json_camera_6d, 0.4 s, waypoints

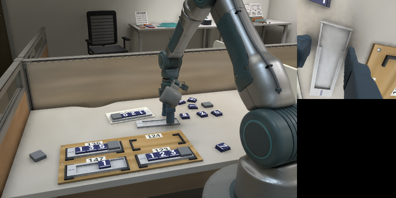R 89 87 1122, 2 96 26, 17 26 -95, 62. Base. Camera 532, 0 -93 -38
{"arm": {"position": [0.089, 0.087, 1.122], "rotation": [0.984, -0.065, 0.163, 0.175, 0.256, -0.951], "gripper": 0.062}, "base": [0.000, 0.000, 0.000]}

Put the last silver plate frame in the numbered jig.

{"arm": {"position": [0.089, 0.098, 1.127], "rotation": [0.984, -0.065, 0.164, 0.175, 0.258, -0.950], "gripper": 0.047}, "base": [0.000, 0.000, 0.000]}
